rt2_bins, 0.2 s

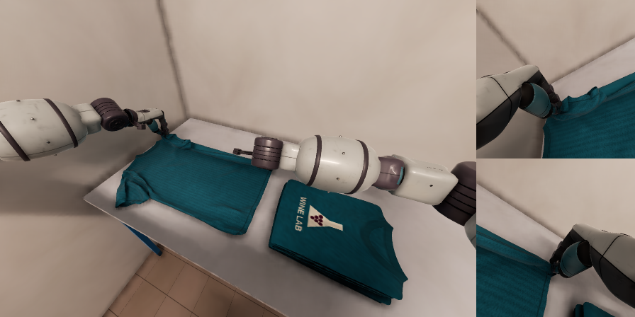R 745 -43 78, 24 -7 -97, 93 -26 25, 0, tips 19 47 154, 29 64 155, 6 64 154. L 819 463 130, 30 -4 -95, -94 14 -30, 0, tips 18 -48 154, 30 -60 154, 6 -63 154. Base. Head 9 43. Camera 228 13 561, 72 11 -68, 15 -99 0

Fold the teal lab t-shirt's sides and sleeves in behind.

0 120 130 122 127 124 128 255 128 128 128 128 128 128 128 128 128 111 133 115 128 129 126 255 128 128 128 128 128 128 128 128 128 128 128 128 128 128
